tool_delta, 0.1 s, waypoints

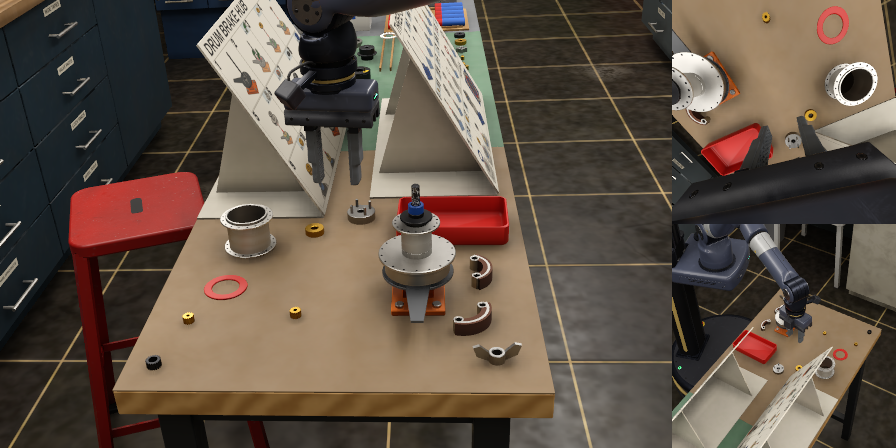R -31 457 967, 0 100 0, -96 0 26, 39. Camera 573, -3 48 88, 100 7 0

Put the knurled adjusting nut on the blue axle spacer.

R475533528499500454500
